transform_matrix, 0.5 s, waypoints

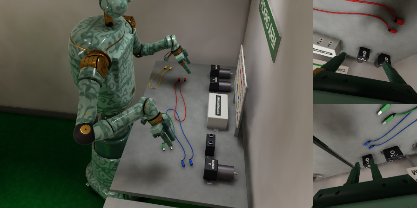R 422 -332 963, 54 -9 -83, 14 99 -2, 29. L 424 333 971, 56 8 -82, -15 99 -1, 110. Base. Camera 563 -1278 1932, -17 77 -62, 98 20 -1
right matrix: -0.828 0.139 0.543 0.422 0.106 0.990 -0.092 -0.332 -0.551 -0.019 -0.834 0.963; gripper: 0.029
left matrix: -0.813 -0.148 0.564 0.424 -0.127 0.989 0.075 0.333 -0.568 -0.010 -0.823 0.971; gripper: 0.110
base: 0.000 0.000 0.000

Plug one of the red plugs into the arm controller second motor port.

right matrix: -0.827 0.139 0.545 0.420 0.107 0.990 -0.091 -0.333 -0.552 -0.017 -0.833 0.963
left matrix: -0.812 -0.148 0.565 0.423 -0.126 0.989 0.077 0.332 -0.570 -0.009 -0.822 0.972
base: 0.017 0.022 0.019
